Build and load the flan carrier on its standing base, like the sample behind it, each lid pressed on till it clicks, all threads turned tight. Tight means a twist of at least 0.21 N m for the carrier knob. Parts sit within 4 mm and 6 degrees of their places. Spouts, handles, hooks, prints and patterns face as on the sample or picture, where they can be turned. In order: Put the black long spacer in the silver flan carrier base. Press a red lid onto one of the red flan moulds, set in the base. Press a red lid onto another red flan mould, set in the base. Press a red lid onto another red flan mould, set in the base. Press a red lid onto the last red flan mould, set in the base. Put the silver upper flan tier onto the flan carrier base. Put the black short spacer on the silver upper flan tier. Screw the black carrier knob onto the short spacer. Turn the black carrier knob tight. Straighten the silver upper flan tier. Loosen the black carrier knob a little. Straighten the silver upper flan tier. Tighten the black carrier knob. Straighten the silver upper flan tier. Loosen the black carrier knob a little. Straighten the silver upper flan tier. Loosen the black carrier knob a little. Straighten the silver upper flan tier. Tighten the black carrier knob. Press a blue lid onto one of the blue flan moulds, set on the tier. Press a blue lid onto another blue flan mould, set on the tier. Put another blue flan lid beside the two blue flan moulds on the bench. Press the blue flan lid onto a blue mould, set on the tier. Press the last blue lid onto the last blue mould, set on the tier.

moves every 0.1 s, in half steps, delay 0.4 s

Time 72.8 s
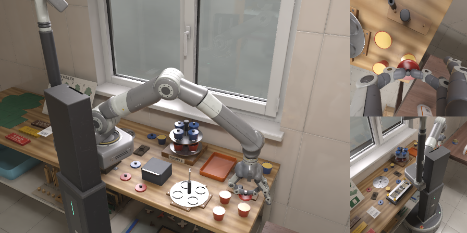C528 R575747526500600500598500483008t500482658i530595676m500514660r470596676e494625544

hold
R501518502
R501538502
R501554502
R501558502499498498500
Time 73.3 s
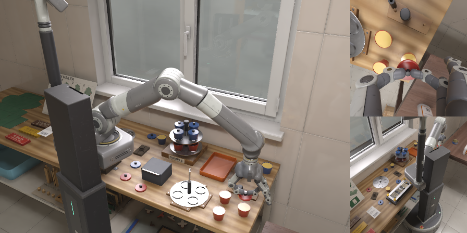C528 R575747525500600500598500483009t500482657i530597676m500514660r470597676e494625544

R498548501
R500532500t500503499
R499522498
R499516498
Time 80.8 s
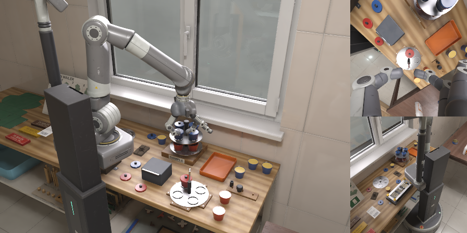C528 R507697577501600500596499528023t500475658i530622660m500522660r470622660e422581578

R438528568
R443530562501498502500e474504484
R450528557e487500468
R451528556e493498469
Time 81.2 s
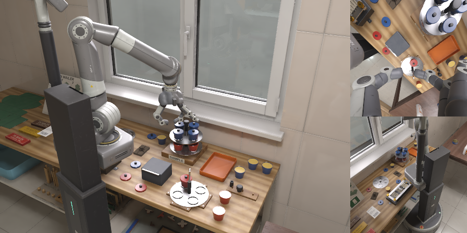C528 R493695593500600499595500530023t500475658i530622660m500522660r470622660e406582586

R446530562503498500500e494500477
R437534571
R432536574501498502500
R432538574501498502500
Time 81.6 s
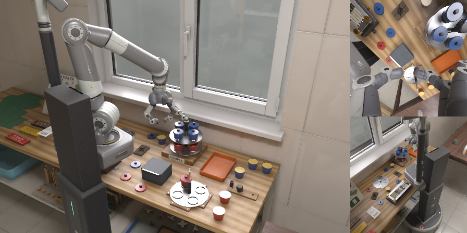C528 R481701607500600499595500531023t500475658i530622660m500522660r470622660e399583583

R433538576503496500500
R433536576
R433536576503498500500
R435538575501498502500
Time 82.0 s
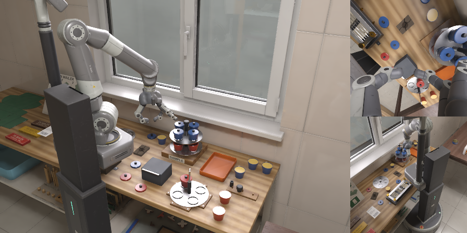C528 R467709622500600499594501533023t500475658i530622660m500522660r470622660e398583580

R442534570
R447530561503498500500
R451528559
R449528560504498502500
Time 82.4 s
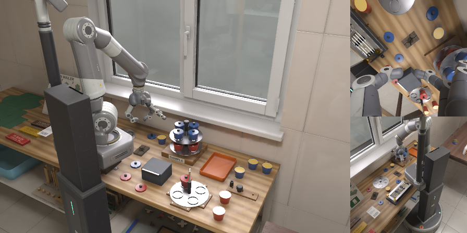C528 R452717639500600499594500535023t500475658i530622660m500522660r470622660e405582581

R450528562502498503500e616524548
R449530560501498502500e601532561
R446530559e584540571
R445530561502498499500e558540579
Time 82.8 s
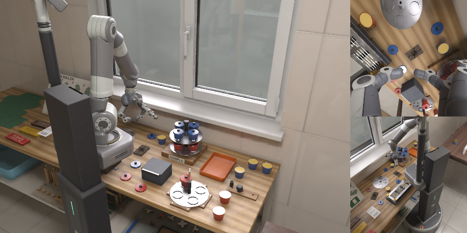C528 R440724652500600499593500536023t500475658i530622660m500522660r470622660e426582586

R443530564
R439532567
R437534571501498502500
R434536573
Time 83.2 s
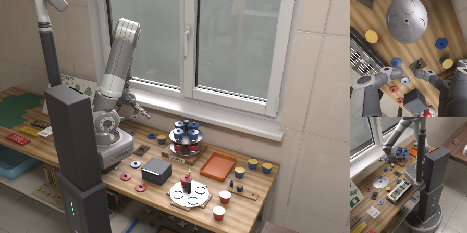C528 R429730665499600499593501537023t500475658i530622660m500522660r470622660e449589599

R432536574503498500500e486550588
R432536574e480552583
R435536575502498499500e472554578
R435536575502496499500e467556575
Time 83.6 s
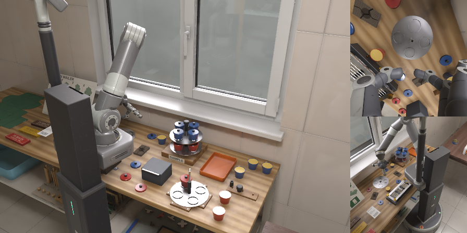C528 R415738681499600499592501539023t500475658i530622660m500522660r470622660e453598619

R433536576503496500500
R432534574
R436534572503498500500
R440532568
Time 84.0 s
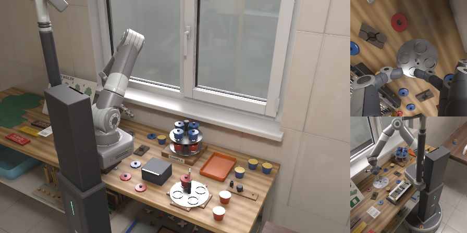C528 R401746697500600499592501540023t500475658i530622660m500522660r470622660e448610638

R455524551
R473514531501498502500
R489504515
hold
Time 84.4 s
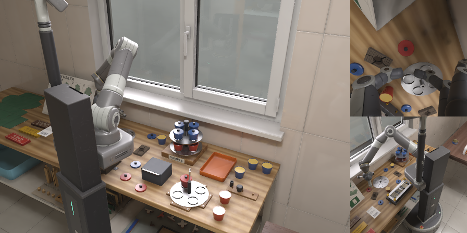C528 R386755714500600499591500542023t500475658i530622660m500522660r470622660e439623653

R500498500
hold
hold
hold
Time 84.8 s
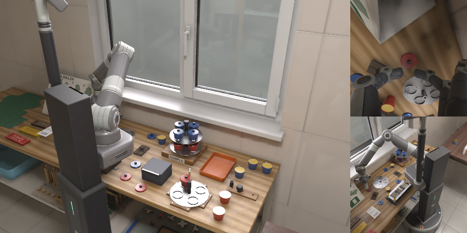C528 R381757720500600499590501543023t500475658i530622660m500522660r470622660e433631659

R501500502
hold
R503500500
hold
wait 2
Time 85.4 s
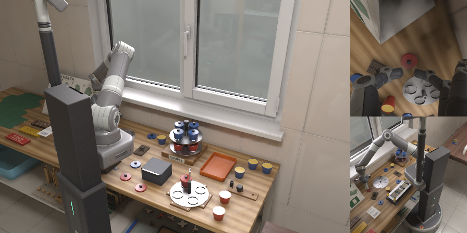C528 R381757720499600499590501543023t500475658i530622660m500522660r470622660e433630659

R500514500e503510505
R500532497502500499500e501520512
R500548497
R500554497
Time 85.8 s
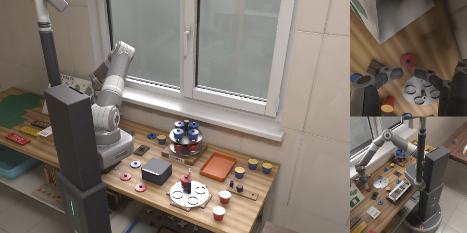C528 R381757720499600499590501543023t500475658i530622660m500522660r470622660e433630659

R502548499
R500536500
R500524500
R500516500
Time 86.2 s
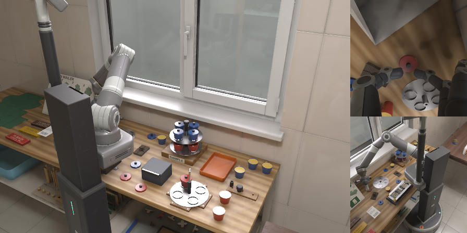C528 R381765720500600500590500543023t500475658i530622660m500522660r470622660e433634661

R500508500
hold
hold
Rt500505500i500503497m500495500r500503497
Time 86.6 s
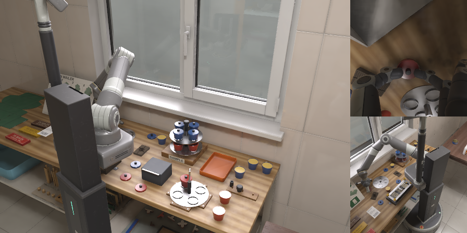C528 R381773720500600500590500543023t500475658i530622660m500522660r470622660e432639664

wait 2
Rt500503500m500496500
Rt500503501m500496501
Rm500496500
Rt500504500m500500501
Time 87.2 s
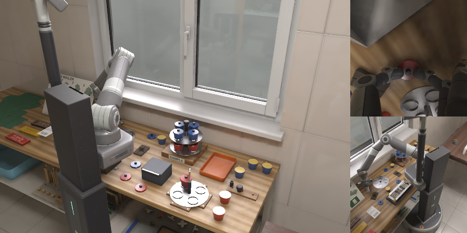C528 R381773720500600500590500543018t500478657i530621660m500519660r470621660e432639664

Rt500504500m500501500
Rt500499500m500499500
Rt500501499i500502498m500495498r500502498
Rt500503498i500499501m500490496r500499501
Rt500506497i500495504m500488494r500495504
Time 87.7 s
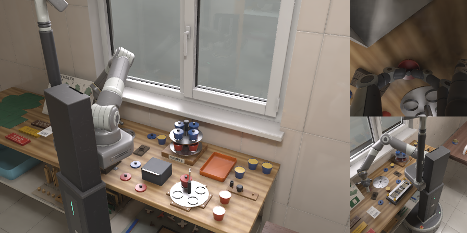C528 R381773720500600500590500543011t500482658i530621660m500516660r470621660e432639664

R500496497t500506497i500493506r500493506
R499480496t500507497i500492506r500492506
R498460487500504500500i500493505m500490495r500493505
R501442473500512500500t500504498i500495503m500493497r500495503
R503438452499520498500t500502499m500496499e512438465
R505444431499526498500t500503499m500495498e512432458
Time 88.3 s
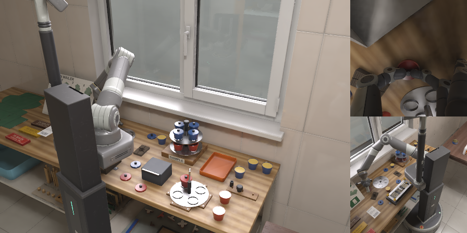C528 R381773720500600500590500543008t500482657i530616664m500514659r470616664e432639664

R508452417500530500500t500504498m500494497e509430450
R507460409500532500500m500492496e505432448
R509464408498532501500t500505497m500491495
R509464411497532500500t500506497m500490495
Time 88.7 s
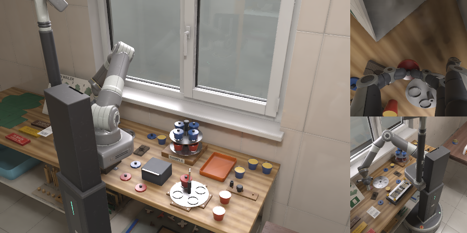C528 R381762714500600500594500535008t500482657i530604673m500514660r470604673e433629658

R510464410497532500500t500507496m500489494
R509464408498532501500t500507497
R510472410498530501500r500506496
R508484414497528500500
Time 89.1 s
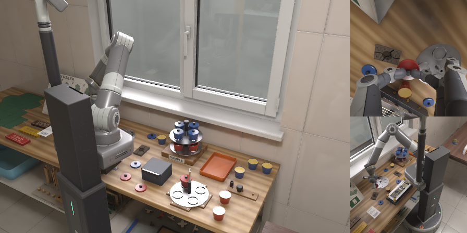C528 R383752695500600501599500512008t500482658i530602674m500514660r470602674e435613647

R506498432497524500500
R503512462499516498500e493494490
R501516484499508498500e499506508
R499508496498502501500t500506497i500505497m500491495e500504507
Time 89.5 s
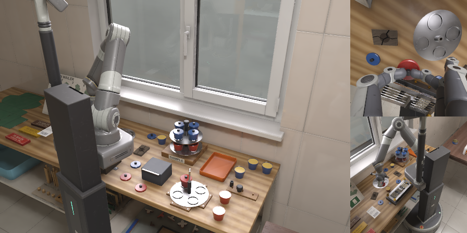C528 R385745675500600501599500488007t500483657i530602674m500514660r470602674e433600632

R500502500498500501500t500504498m500494497r500504497
R502500499t500503499i500506496m500495498r500505497
R500500500r500506496
hold
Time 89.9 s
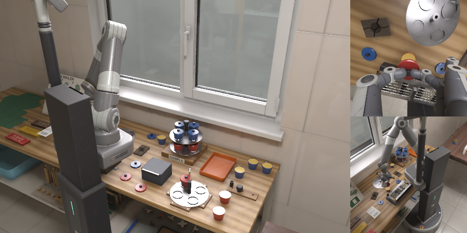C528 R386746665501600500597499474007t500483657i530602674m500514660r470603673e430597628

Ri500504497
R498500501
hold
hold
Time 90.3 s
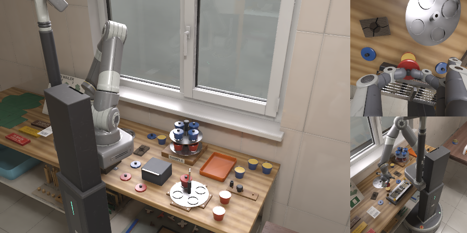C528 R386747665500600500597500474008t500482658i530605672m500514660r470605672e430597628

hold
R500518500
R501538502
R501552502
R501556502t500504498m500493497
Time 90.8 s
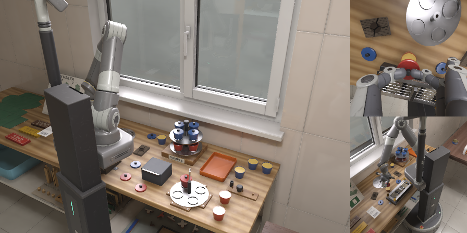C528 R385747665500600500597500474008t500482658i530604673m500514660r470605672e430597629

R502546499t500505497i500505497m500492496e468520527
R502532499503500500500t500506497m500491495r500504498e469510515
R500520500i500504497m500490495e474506508
R500514500t500507496m500489494e480504507
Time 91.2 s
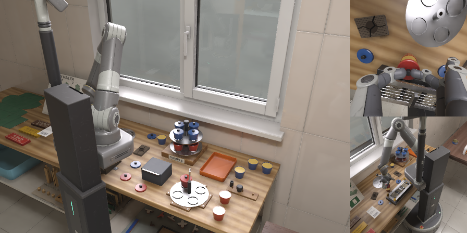C528 R386754665500600499597500474008t500482658i530604673m500514660r470605672e428601634

R500508500t500505498m500493497r500499500e487502502
Rt500503499i500496502m500495498r500497502
Ri500495503m500494497r500496502
Rt500504498i500494503m500492496r500496502
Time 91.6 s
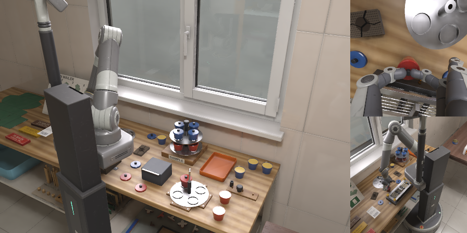C528 R386762665500600500597500475008t500483658i530607671m500514660r470607671e422605639

R500504500t500506497m500489495r500499500
R500510500t500510495m500483491r500499500
R500518500t500514492i500497501m500477486r500497501e481508511
R500526500i500496502r500495502e473512514
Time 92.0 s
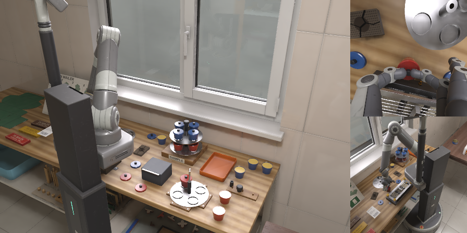C528 R386763665500600500597500475008t500483658i530605672m500514660r470605672e421605639

R500530500i500496502r500495502e474516516
R500530500i500496501r500495502e480518517
R502530499e484518516
Re487518516
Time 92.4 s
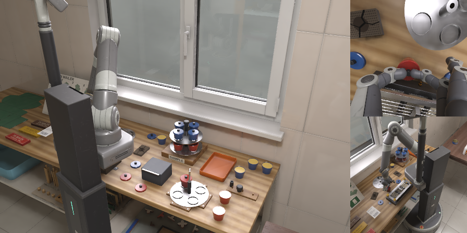C528 R386764665500600501597500474007t500483656i530600674m500514659r470602673e420605640

hold
R502526499
R502510499e491504504
R502488499497502500500e496490488
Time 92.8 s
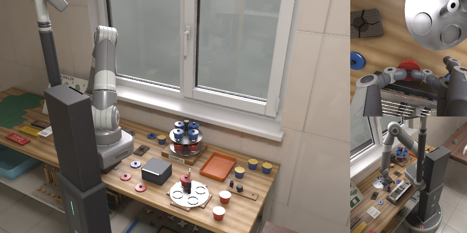C528 R386764665500600501597500474008t500484655i530595676m500515657r470596675e417605640

R508452497500510500500
R517416493500518500500t500514492i500500501
R540406484500524500500m500477485
R561418479498526501500
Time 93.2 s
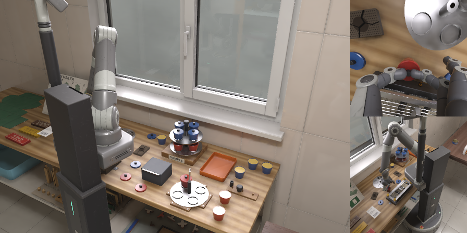C528 R386764665500600501597500474007t500483656i530595676m500514659r470595676e417605639

R579434474498526501500
R590450469498526501500
R596462467500528500500
R598472469499528498500
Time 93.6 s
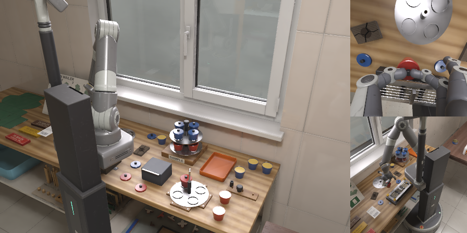C528 R392747663500600501592500460007t500483657i530595676m500513660r470595676e423595625

R599478467497526500500
R601482466497526500500
R601484466499528498500
R598486466499528498500
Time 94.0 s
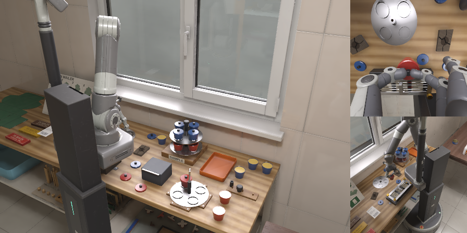C528 R412737656500600501582501442007t500483657i530595677m500513660r470595676e428586605

R600486465499526498500
R600484462499526498500
R598484459499528498500
R596484455499528498500
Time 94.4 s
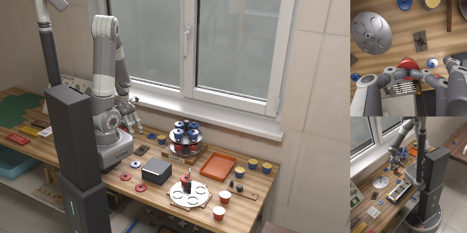C528 R433733649500600501568501427007t500483657i530595677m500513660r470595676e428583593

R592484450499526498500
R590484444499526498500
R587484439499528498500
R586484438498528497500
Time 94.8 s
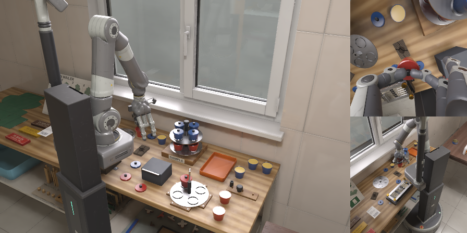C528 R455730640499600500551501414007t500483657i530595677m500513660r470595676e427582587

R582484433498526497500
R579484428499526498500
R575484426499526498500
R573484422499524498500
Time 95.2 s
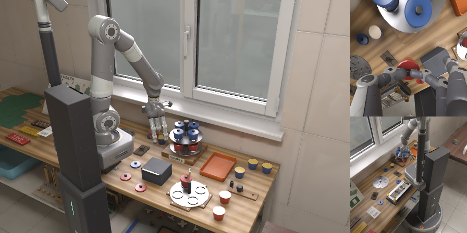C528 R474726627499600501532501405007t500483657i530595677m500513660r470595676e428582584

R568484419497514500500
R565486415
R565486415
R564486417499500498500
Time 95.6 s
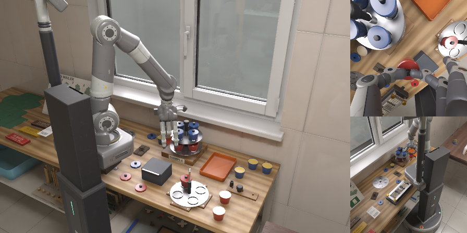C528 R491723611500600501513501401007t500483657i530595677m500513660r470595676e430582581

R564488417
R564494417e543508485
R564504417
R564518417
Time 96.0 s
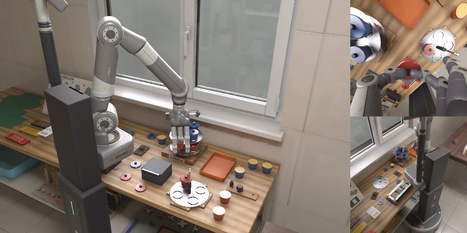C528 R506720593500600501509501400007t500483657i530595677m500513660r470595676e435582579

R558538426
R550558436
R537576452
R524582471
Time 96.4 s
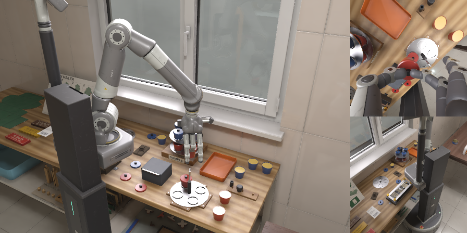C528 R519720574500600501509501400007t500483657i530595677m500513660r470595676e444584576

R511566488
R503540498
R500518503
hold
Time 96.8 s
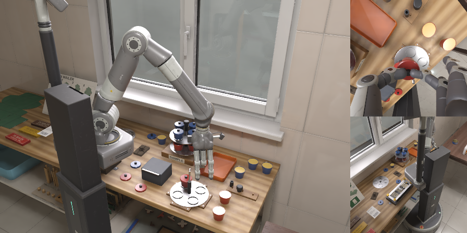C528 R529734561499600501509501400007t500483657i530595677m500513660r470595676e462590572

hold
hold
R497520500
R499542498
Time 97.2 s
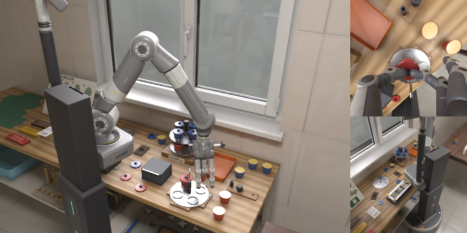C528 R530742560500600500509500400007t500483657i530595677m500513660r470595676e470595571

R500558500
R500560500
R498548501
R500532500e520518491
